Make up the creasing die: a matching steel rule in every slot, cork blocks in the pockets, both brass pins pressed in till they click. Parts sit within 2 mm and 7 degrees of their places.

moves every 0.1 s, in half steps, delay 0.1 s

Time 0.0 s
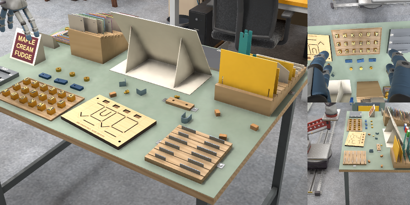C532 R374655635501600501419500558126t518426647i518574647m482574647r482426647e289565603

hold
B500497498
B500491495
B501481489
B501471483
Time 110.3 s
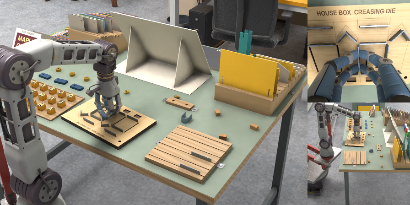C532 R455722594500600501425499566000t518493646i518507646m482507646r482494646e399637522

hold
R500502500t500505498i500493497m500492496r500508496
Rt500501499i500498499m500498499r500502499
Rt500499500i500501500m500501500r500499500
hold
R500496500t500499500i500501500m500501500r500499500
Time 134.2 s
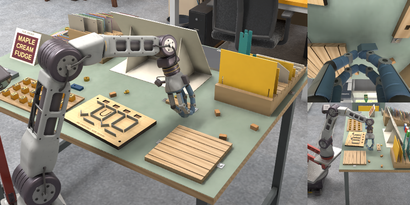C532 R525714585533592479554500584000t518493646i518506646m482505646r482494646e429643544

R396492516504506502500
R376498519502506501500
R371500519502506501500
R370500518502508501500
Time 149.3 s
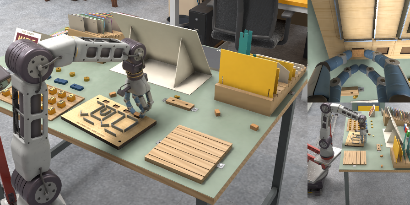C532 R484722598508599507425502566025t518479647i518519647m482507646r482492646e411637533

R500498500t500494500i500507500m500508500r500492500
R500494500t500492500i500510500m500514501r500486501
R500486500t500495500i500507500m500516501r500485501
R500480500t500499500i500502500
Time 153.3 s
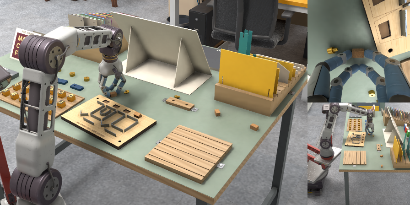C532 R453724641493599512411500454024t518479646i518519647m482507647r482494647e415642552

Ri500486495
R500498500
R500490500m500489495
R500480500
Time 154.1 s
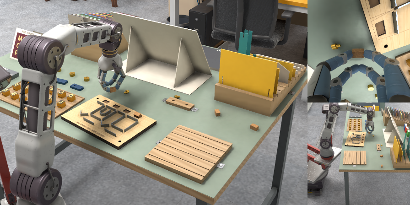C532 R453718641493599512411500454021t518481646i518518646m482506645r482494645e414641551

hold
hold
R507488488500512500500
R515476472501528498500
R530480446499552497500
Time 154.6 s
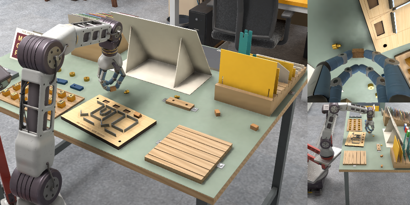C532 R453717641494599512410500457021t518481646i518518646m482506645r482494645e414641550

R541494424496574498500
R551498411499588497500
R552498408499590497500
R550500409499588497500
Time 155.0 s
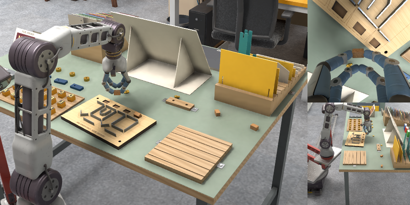C532 R460714629500599513400500497021t518481646i518518646m482506645r482494645e411638540

R546504416502584496500
R534512437502564496500
R521520461501538498500
R510516482498518499500
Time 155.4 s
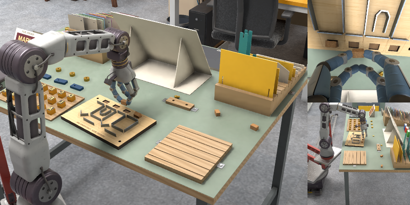C532 R472715609510599511420501560021t518481646i518518646m482506645r482494645e406637531

hold
R500502500
hold
hold
hold
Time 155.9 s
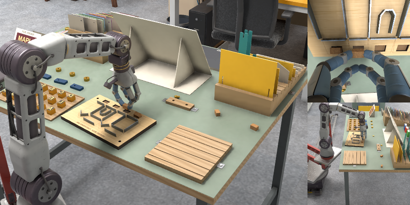C532 R473718606511599510425502566021t518481646i518518646m482506645r482494645e406637530

R500502500
R500506500503500499500
R500510500
R500512500
R500512500
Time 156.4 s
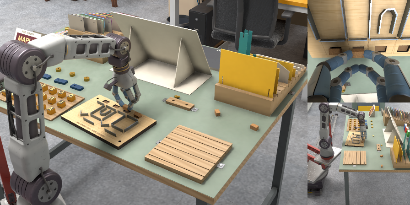C532 R473719606511599511425502566021t518481646i518518646m482506645r482494645e406637530

R500512500
R500510500
R500506500
R500502500
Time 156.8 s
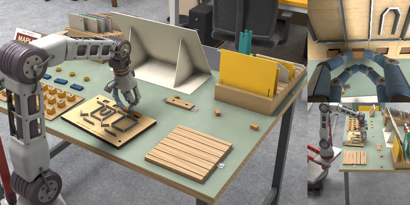C532 R473721606512599511425502566021t518481646i518518646m482506645r482494645e406637530

hold
Ri500487496
Rt500507498i500491498m500492497r500508497
R500502500t500502499i500497499m500498499r500502499
Rt500499500i500500499m500501500r500499500
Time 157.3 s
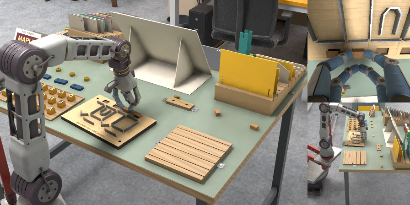C532 R473721606512599511425502566022t518481646i518518646m482506646r482494645e406637530

hold
Rt500499500i500501500m500501500r500499500
Rt500499500i500501500
Rt500497500i500504501m500503500r500497500
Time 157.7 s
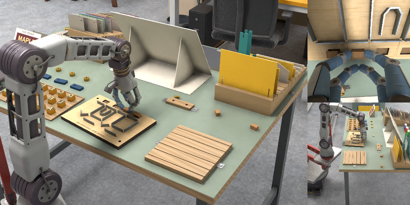C532 R473722606511599511425502566024t518479647i518519646m482507646r482493646e406637531

Rt500492500i500509501m500510500r500490500
R500498500i500512501m500515501r500485501
R500492500t500496500i500512501m500515501r500485501
R500486500i500508500
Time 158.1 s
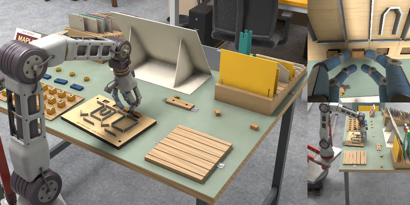C532 R473722606511599511425502566037t518472647i518525646m482515646r482485646e406637530

R500480500t500502500i500500499
R504476500t500503500i500496500
R521480500500504500500t500503500i500494500
R547488498500510500500
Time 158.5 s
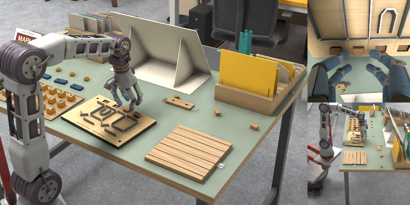C532 R474717606512599511425502566042t518472647i518530646m482525647r482475647e406637530

R590494494500520500500
R623498492500528500500
R642502491500534500500
R645502488500534500500
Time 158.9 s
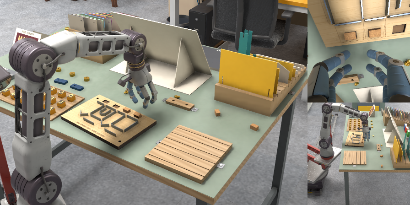C532 R491716606512599509434501575035t518474647i518526647m482525647r482475647e415638537

R647502489500534500500
R647502489500534500500
R649502490500534500500
R647500489500534500500
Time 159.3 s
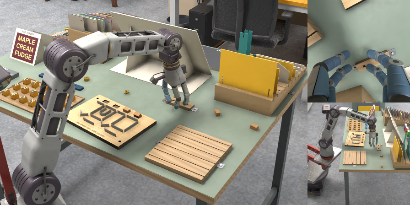C532 R522716603513599506455500589035t518474647i518526647m482525647r482475647e436646547

R643502492501534498500
R630504491499532497500
R597514494499522497500
R559520496501514498500
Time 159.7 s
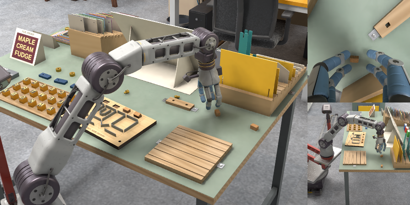C532 R553716601513599503479500598035t518474647i518526647m482525647r482475647e461662555

R525514500
hold
hold
hold
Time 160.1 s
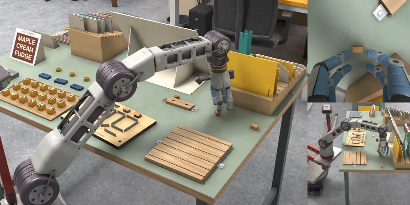C532 R561719601514599502485500599035t518474647i518526647m482525647r482475647e468669557

R500500500
R501506498500502500500
R500514496
R500518496499502502500
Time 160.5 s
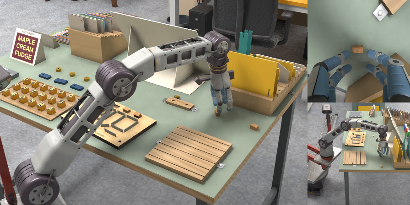C532 R561720601514599502486500599035t518474647i518526647m482525647r482475647e468668557

R501518498t500502500i500498500m500498500r500502500
R500516500t500505500i500495500m500495500r500505500
R500510500m500494500r500506500
Rt500505500i500495500m500494500r500506500
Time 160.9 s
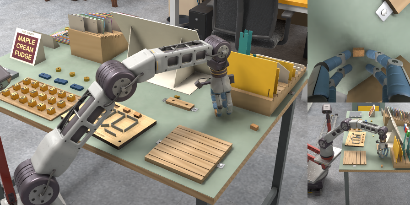C532 R561723600514599502486500599030t518477647i518523647m482522647r482478647e468668557

Rt500505500i500495500m500494500r500506500
Rt500505500i500495500m500494500r500506500
Rt500499500i500500499m500494500r500506500
Rt500499500m500494500r500506500
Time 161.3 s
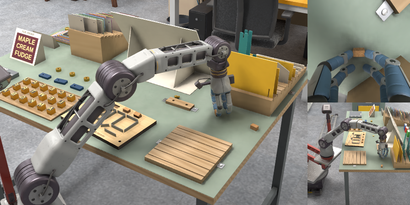C532 R561724600514599502486500599023t518481647i518520647m482516647r482484647e468668557

Rm500494500r500506500
Rm500494499r500506499
Ri500501501m500494500r500506500
Rm500494500r500506500
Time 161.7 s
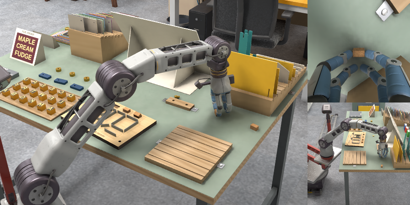C532 R561724600514599502486500599025t518480647i518521646m482509647r482491647e468668557

Rt500505498i500496499m500496498r500504498
Rt500509497i500489497m500491495r500509495
Rt500502500i500498500m500497499r500503499
R500492500t500502499i500496499m500494498r500506498
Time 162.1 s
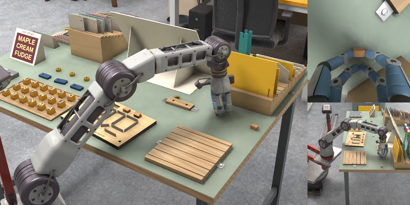C532 R561724600514599502486500599022t518482646i518520646m482506646r482494646e468668557

R500480500t500505498i500491497m500490496r500510496
R500470500t500509497i500486495m500485493r500515493
R500468500t500509497
R500480500
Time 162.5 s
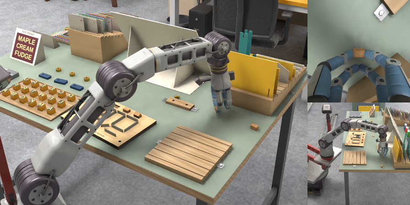C532 R561719600514599502486500599022t518482646i518520646m482506646r482494646e468669557

hold
R500500500
hold
R497496501
R482486504500496500500
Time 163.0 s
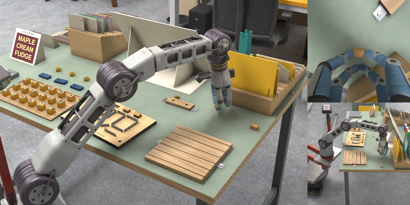C532 R561717600513599502486500599021t518482646i518520646m482506646r482495646e469669557

R459476508500490500500
R422478514501482498500
R387490518501476498500
R365496522500472500500
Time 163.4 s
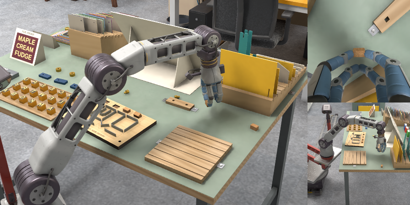C532 R548714602514599503477500597021t518482646i518520646m482506646r482495646e460661555

R361500522500470500500
R361500522502470501500
R361500522502470501500
R360500524499470502500
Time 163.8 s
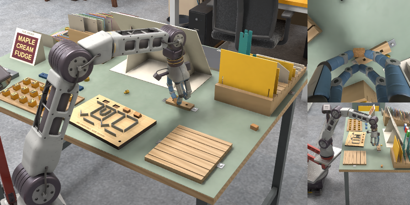C532 R519714607514599507456500590021t518482646i518520646m482506646r482495646e436646548

R360498524499470502500
R362500523501470503500
R363498521502470501500
R365498522502472501500
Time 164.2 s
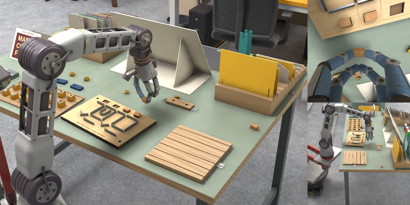C532 R489714612512599510437500578021t518482646i518520646m482506646r482495646e418639540

R375500521502474501500
R407512516499480502500
R442520510499488502500
R474518506501494503500
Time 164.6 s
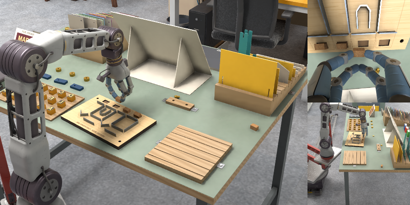C532 R465715615511599512425501566021t518482646i518520646m482506646r482495646e406637532

hold
hold
hold
hold
hold
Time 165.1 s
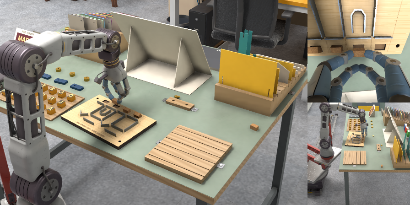C532 R463717616510599512424499565021t518482646i518520646m482506646r482495646e405637531

R500504500
R500508500
R500512500
R500512500
R498512499
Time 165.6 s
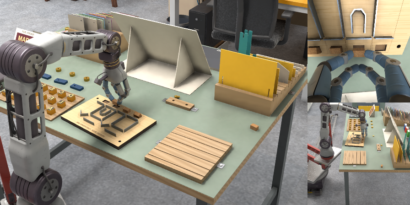C532 R463718616510599512424499565021t518482646i518520646m482506646r482495646e406637531

R498512499
R500512500
R500510500
hold
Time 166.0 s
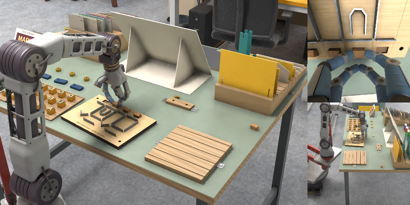C532 R463721616510599512424499565021t518482646i518520646m482506646r482495646e406637532

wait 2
Rt500505498i500492497m500491496r500509496
R500502500t500501500i500499500m500498500r500502500
Rt500499500i500501500m500501500r500499500
hold
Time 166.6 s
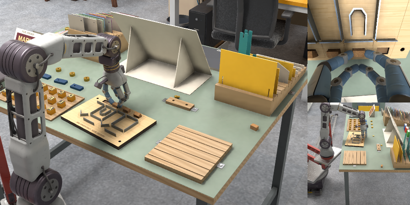C532 R463722616510599512424499565023t518482646i518520646m482506647r482494647e406637532

Rt500499500i500501500m500501499r500499499
Rt500499500i500501500
Rt500496500i500504500m500504500r500496500
R500498500t500491500i500509500m500510500r500490500
R500492500t500490500i500510500m500515500r500485500
R502486501t500494500i500506500m500515500r500485500
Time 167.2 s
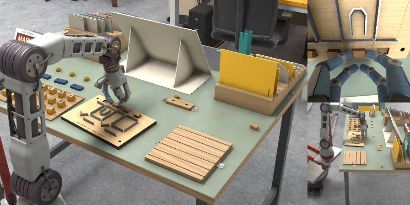C532 R463722616510599512424499565032t518477646i518525646m482511647r482490647e406637532

R502480501t500499500i500502500
R503476499t500502500i500499500
R517476493t500503500i500498500
R541480488501502498500t500503500i500497500
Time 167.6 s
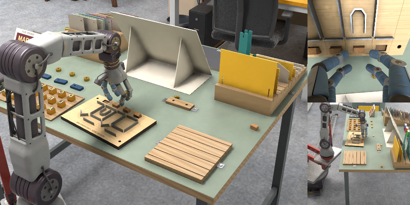C532 R463718616510599512424499565044t518471647i518531646m482524647r482476647e406637531

R580490475504504497500i500497500
R610498465505504498500i500496500
R629502459507504499500
R637500458508504498500
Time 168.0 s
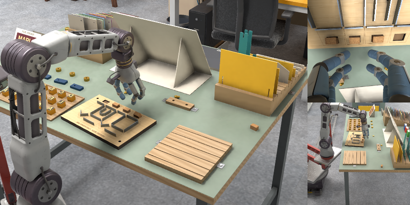C532 R479715611511598515425498566037t518475646i518527646m482525647r482475647e409637533

R638500457507506495500
R638502457506506494500
R638502457506504494500
R637502458506504494500
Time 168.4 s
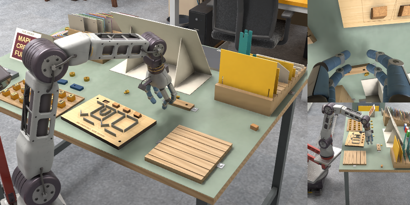C532 R508715602513597519428496569035t518475646i518525646m482525647r482475647e423640538

R635500457507504492500
R637502458507504492500
R638502457505506491500
R637502458505506491500
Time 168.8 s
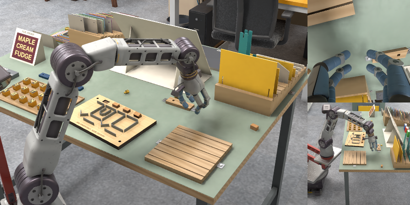C532 R538715593518596524429496570035t518475646i518525646m482525647r482475647e441646541

R635500457506504489500
R635502457504504489500
R634502459503504490500
R625504463503504490500
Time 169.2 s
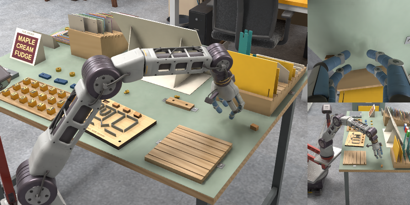C532 R568715584524593526431498573035t518475646i518525646m482525647r482475647e462658541

R592512473502502492500
R557518483501502494500
R526514494
R508504498
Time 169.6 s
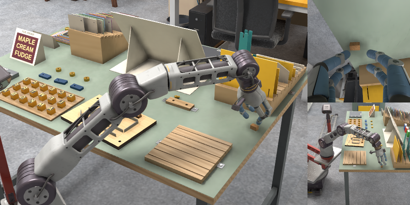C532 R588717578529592527433500574035t518475646i518525646m482525647r482475647e479673541

hold
hold
R499508497501498498500
R498516495
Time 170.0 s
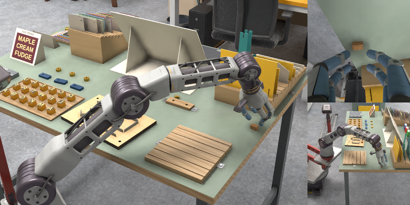C532 R589718578530592527433500574035t518475646i518525646m482525647r482475647e479674541

R499518497501498498500
R500516500t500501500i500499500m500498500r500502500
R500514500t500505500i500495500m500495500r500505500
R498510499
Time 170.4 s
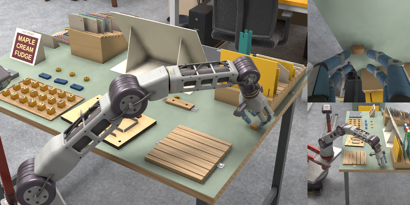C532 R589721577530591528432500573035t518475646i518525646m482525647r482475647e478672540

Rt500505500m500495500r500505500
Rt500505500i500495500m500495500r500505500
Rt500505500m500495500r500505500
Rt500499500i500501500m500495500r500505500
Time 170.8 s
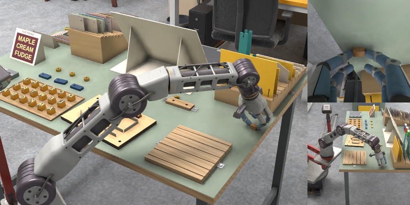C532 R589723577531591528432500573025t518480647i518521647m482520647r482480647e478672540

Rt500499500m500495500r500505500
Rm500495500r500505500
Rm500495500r500505500
Rm500495500r500505500
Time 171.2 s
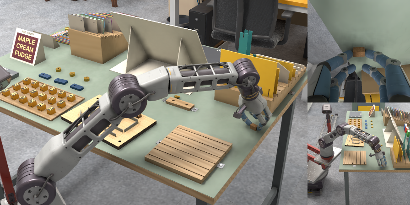C532 R589723577530591528432500573026t518480647i518522647m482514647r482486647e478672540

Rm500495500r500505500
Rm500495500r500505500
Rm500495500r500505500
Rt500503499i500496499m500497499r500503499
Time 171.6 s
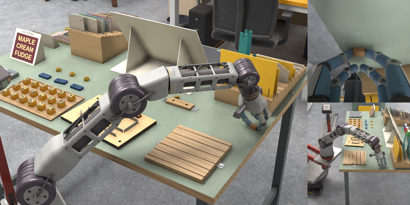C532 R589723577530591528432500573026t518480647i518522647m482508647r482492647e478672540

Rt500507497i500491497m500493496r500507496
Rt500504500i500497500m500497500r500503500
Rt500502499i500497499m500495498r500505498
Rt500505498i500492497m500491496r500509496
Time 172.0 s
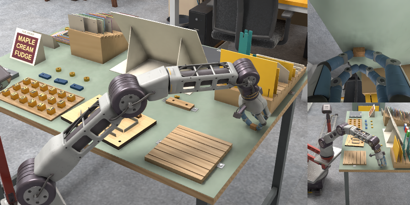C532 R589723577531591528432500573023t518482647i518521647m482507647r482493647e478672540

Rt500509497i500486495m500486493r500515493
Rt500509497r500514493
R500492500i500488496
R500480500
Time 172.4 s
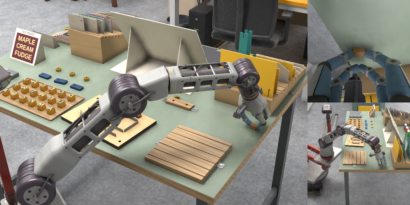C532 R589722577530591528432500573021t518482646i518520646m482506646r482495646e478672540

R500470500
R500470500
R502480501
R500492500
